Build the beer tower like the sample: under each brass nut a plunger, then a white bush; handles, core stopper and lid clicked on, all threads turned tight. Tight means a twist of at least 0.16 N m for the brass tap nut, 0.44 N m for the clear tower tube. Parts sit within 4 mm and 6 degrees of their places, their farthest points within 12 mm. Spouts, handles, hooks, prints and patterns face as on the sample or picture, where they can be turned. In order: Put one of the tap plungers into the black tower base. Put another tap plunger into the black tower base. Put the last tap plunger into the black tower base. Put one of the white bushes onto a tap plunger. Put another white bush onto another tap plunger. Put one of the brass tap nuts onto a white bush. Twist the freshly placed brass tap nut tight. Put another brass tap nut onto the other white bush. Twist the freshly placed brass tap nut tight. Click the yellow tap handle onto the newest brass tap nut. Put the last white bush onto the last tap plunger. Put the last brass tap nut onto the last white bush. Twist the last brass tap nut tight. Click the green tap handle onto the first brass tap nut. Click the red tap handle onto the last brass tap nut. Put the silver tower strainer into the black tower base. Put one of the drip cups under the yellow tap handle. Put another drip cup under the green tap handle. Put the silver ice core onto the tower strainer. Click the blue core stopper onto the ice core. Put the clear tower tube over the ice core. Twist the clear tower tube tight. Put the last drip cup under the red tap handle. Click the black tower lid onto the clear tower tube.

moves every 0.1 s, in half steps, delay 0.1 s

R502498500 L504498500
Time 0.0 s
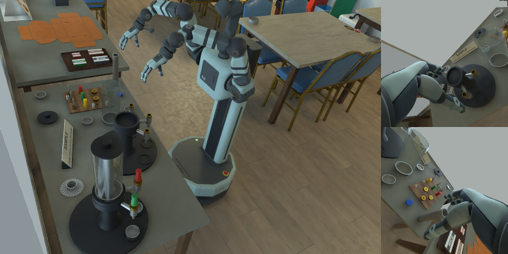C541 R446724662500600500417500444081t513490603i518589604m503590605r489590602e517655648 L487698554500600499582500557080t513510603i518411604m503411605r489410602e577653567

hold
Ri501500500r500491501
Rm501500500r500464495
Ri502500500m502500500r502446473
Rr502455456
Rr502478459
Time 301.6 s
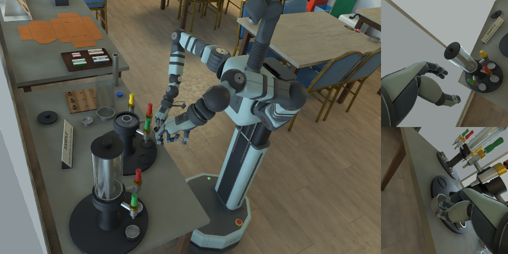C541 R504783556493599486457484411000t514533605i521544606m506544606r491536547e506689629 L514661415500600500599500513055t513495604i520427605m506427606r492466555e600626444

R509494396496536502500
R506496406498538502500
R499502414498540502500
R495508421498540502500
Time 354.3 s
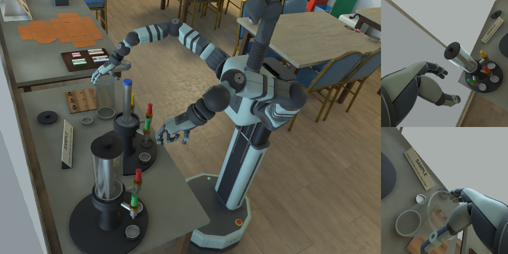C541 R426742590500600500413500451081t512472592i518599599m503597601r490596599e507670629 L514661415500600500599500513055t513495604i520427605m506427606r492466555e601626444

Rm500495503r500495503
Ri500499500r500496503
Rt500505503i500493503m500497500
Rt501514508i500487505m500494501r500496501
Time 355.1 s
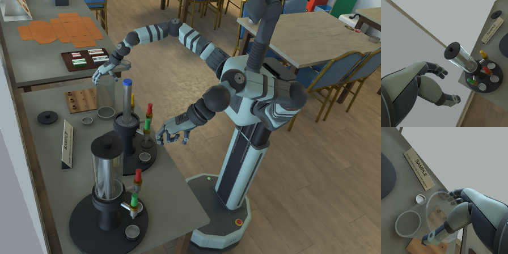C541 R426741590500600500413500451081t513483600i518591602m503590604r489588602e507670629 L514661415500600500599500513055t513495604i520427605m506427606r492466555e601626444

Ri499482505m501487502r501494501
Ri499481505m501487502r501494501
Rt498522505i499479505m501486502r501493501
Re493484487
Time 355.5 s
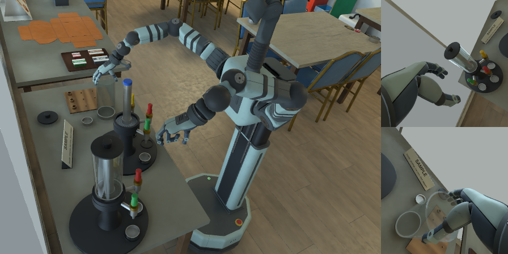C541 R426741590500600500413500451081t514484600i518592602m503591605r489588602e507670629 L514661415500600500599500513055t513495604i520427605m506427606r492466555e601626444

Rt497521504e493472483
Re494464479
Rt496521504e492466477
Rt496520504r502492502e492464473
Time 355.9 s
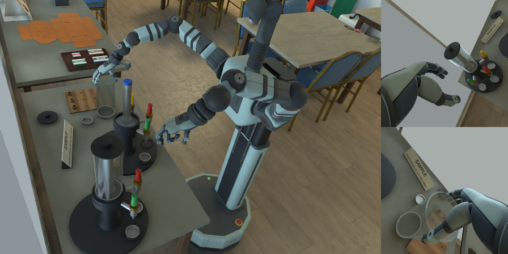C541 R426741590500600500413500451081t514484600i518592602m503591605r489588602e507663626 L514661415500600500599500513055t513495604i520427605m506427606r492466555e601626444

Re491466469
Re491468467
R504506498t495519504e489470465
Re487472461
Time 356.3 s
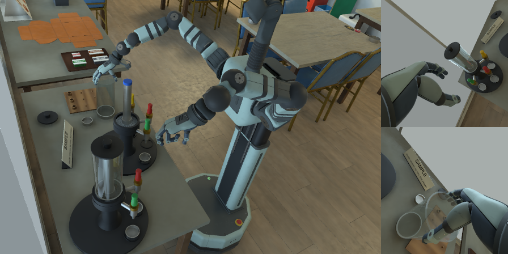C541 R426741590499600500413499451081t513484600i518592602m503591605r489588602e505656620 L514661415500600500599500513055t513495604i520427605m506427606r492466555e601626444

Re488474457
Re486478455
Rt496518504m502485502e486482455
R506508499e484486450
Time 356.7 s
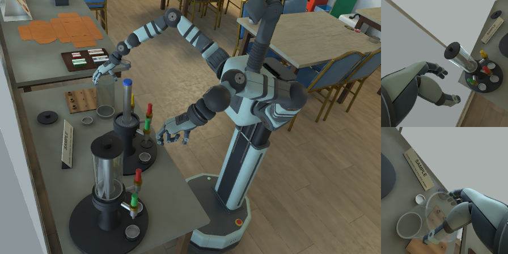C541 R426740590499600500413499451081t512484600i518592602m503591605r489588602e503650612 L514661415500600500599500513055t513495604i520427605m506427606r492466555e601626444

R506508499500500498500e484490449
Re482496448
Re482500448
R504510500t497517504r502491502e482506446
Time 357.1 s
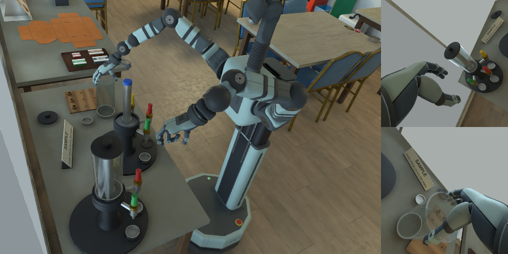C541 R426740590499600500413499451081t511483600i518592602m503591605r489588602e501648602 L514661415500600500599500513055t513495604i520427605m506427606r492466555e601626444

Re482510446
R506510499e482514446
Rt498516504m501486501e482518448
R506512499e482524450
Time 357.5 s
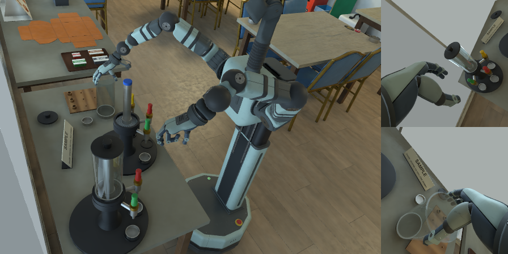C541 R425740590499600500413499451081t511483600i518592602m503591605r489588602e498649591 L514661415500600500599500513055t513495604i520427605m506427606r492466555e601626444

Re482528452
Rt499516504i498479505e484532452
R506506499
R506496499e495510484
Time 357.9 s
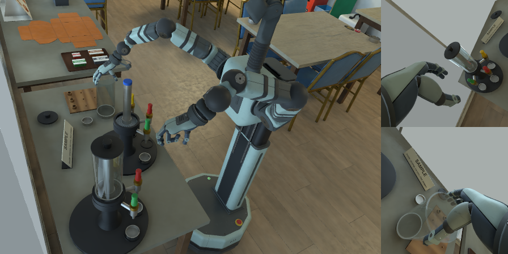C541 R426740590499600501413499451081t511483600i518592602m503590605r489588602e496652583 L514661415500600500599500513055t513495604i520427605m506427606r492466555e601626444

R506480501
R504460498500498498500
R506428495500496500500
R513400491500492500500
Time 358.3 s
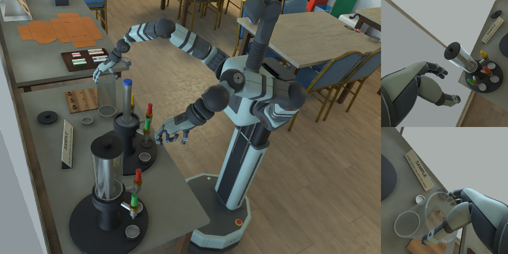C541 R426733589500600500413500450081t513483600i518592603m503590605r489587603e498648582 L513661415501600500599500513055t513495604i520427605m506427606r492466555e601626444

R519386486500490500500
R522384480500490500500
R522390478500490500500
R522390476500490500500
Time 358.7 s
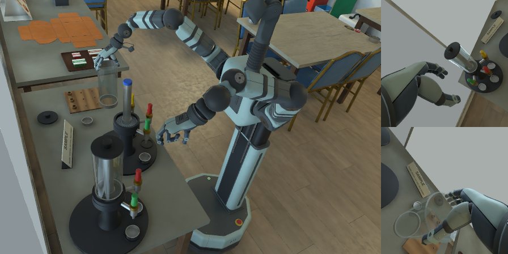C541 R430710586500600500417500444081t513483600i518592603m503590605r489587603e506636581 L514661415500600500599500513055t513495604i520427605m506427606r492466555e601626444

R524392472500488500500
R527392468500488500500
R529396466502490500500
R529396462502490500500
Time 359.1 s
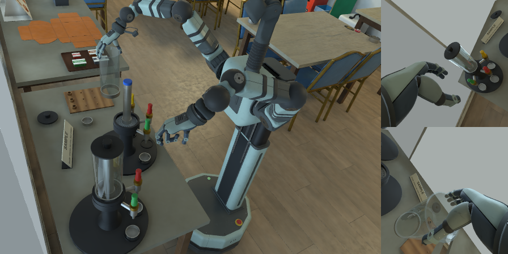C541 R434689579500600500422500438081t513483600i518591603m503590605r489587603e515627581 L514661415500600500599500513055t513495604i520427605m506427606r492466555e601626444

R530398458500490500500i497479505r502491502
R532398456500490500500
R532402455500490500500
R534404453500490502500
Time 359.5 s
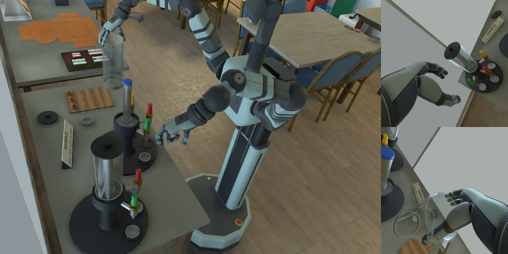C541 R440668570501600501426501432081t514482600i518592603m503590605r489587603e522621582 L514661415500600500599500513055t513495604i520427605m506427606r492466555e601626444

R534404449500490502500
R537404445500488500500
R535410445500488500500
R535412443498488500500i498477505
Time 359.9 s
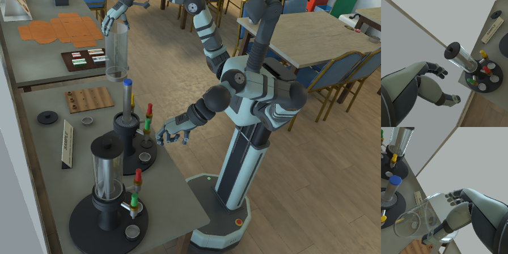C541 R446649559500600501432501427081t514482600i518592603m503590605r490587603e524620586 L514661415500600500599500513055t513495604i520427605m506427606r492466555e601626444

R537414437498490500500
R539416437500490500500
R542420429500488500500
R544424425500486500500
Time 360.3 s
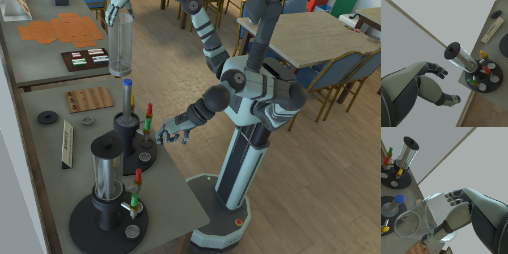C541 R453632545500600501438501422081t514482600i518592603m503590605r489587603e521622587 L514661415500600500599500513055t513495604i520427605m506427606r492466555e601626444

R547434420500486500500t495517503m502487501
R547446418498486500500
R542470425498486500500
R533500445500488502500
